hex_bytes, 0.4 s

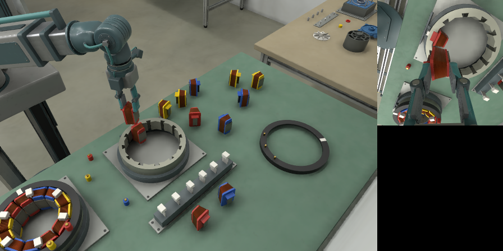R -183 570 626, 0 100 1, 95 0 -30, 29. Base. Camera 767, -1 73 69, 100 1 0

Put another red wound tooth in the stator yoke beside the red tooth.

7C47E890A8007F97F1FDF800800800
